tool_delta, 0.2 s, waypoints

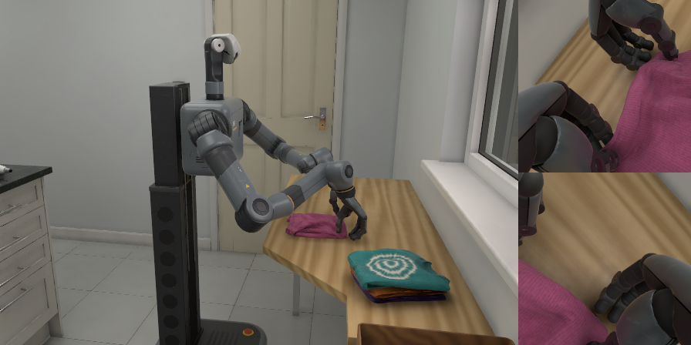R 301 589 1413, -33 94 0, 94 33 0, 30, tips 17 23 123, 26 70 125, 6 71 125, -15 70 121. L 304 577 1555, -4 100 1, -78 -4 63, 1, tips 19 -42 121, 25 -60 125, 6 -60 124, -13 -53 121. Base. Camera 614, 0 26 97, 100 0 0

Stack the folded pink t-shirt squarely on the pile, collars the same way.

R500500502500500499501t500500500i500500500m500500500r500500500 L500500500500500500499t503470483i498523489m500512494r500500500 B500500500
